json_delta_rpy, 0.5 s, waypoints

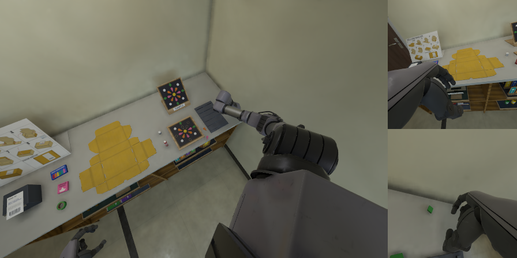R 209 -660 827, 0 0 -100, -85 -53 0, 22, tips 16 21 109, 23 72 110, 5 44 74, -11 40 66, -27 38 59. L 440 282 1013, -7 -34 -94, -98 18 1, 50, tips 15 -14 124, 23 -79 125, 5 -79 125, -11 -41 66, -27 -38 59. Base. Head -60 65. Camera 190 -53 1660, 21 -37 -90, -87 -50 0

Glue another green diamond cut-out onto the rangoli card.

{"right": {"position": {"x": 10.2, "y": -53.9, "z": -19.6}, "thumb": {"thumb_x": -0.1, "thumb_y": -0.2, "thumb_z": 0.3}, "index": {"index_x": -0.1, "index_y": 0.6, "index_z": 0.0}, "middle": {"middle_x": 0.0, "middle_y": 0.0, "middle_z": 0.1}, "ring": {"ring_x": -0.1, "ring_y": 0.0, "ring_z": -0.5}, "little": {"little_x": 0.4, "little_y": 0.2, "little_z": -0.8}}, "left": {"position": {"x": -0.1, "y": 0.0, "z": 0.0}, "thumb": {"thumb_x": 0.1, "thumb_y": -0.3, "thumb_z": 0.0}, "index": {"index_x": 0.0, "index_y": 0.6, "index_z": 0.1}, "middle": {"middle_x": 0.0, "middle_y": -0.6, "middle_z": -0.1}, "ring": {"ring_x": -0.1, "ring_y": 0.0, "ring_z": -0.5}, "little": {"little_x": -0.1, "little_y": 0.2, "little_z": -0.1}}, "base": {"forward": -0.2, "left": -0.1, "turn_left": 0.0}}
